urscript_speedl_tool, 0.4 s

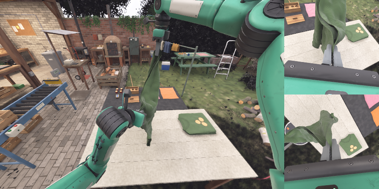R 89 133 593, -5 99 12, 38 -9 92, 3. L -9 352 328, 37 57 73, 89 0 -45, 3. Base. Head -2 36. Camera 941, 0 59 81, 100 0 0

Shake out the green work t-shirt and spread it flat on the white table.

speedl(in_tool([-0.002, 0.016, 0.008, 0.01, -0.02, 0.11]), a=5) # right
rq_move(255) # right
speedl(in_tool([0.022, -0.015, -0.060, -0.02, -0.20, 0.02]), a=5) # left
rq_move(255) # left
set_base([0.000, 0.000, 0.000])
set_head([0.00, 0.00])
